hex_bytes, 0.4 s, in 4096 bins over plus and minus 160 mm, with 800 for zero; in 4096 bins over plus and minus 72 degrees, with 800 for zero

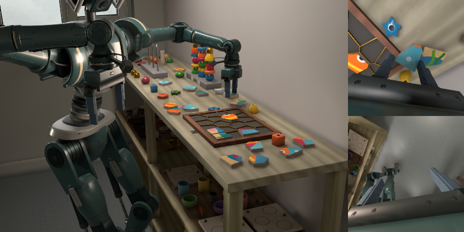R -183 337 998, 0 100 0, -44 0 -90, 110. L 241 516 1747, 0 100 0, 57 0 82, 56. Base. Camera 597, -1 33 94, 100 3 0

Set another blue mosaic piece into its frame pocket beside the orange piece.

8008008008008008000005345AC81B804804372853800800800
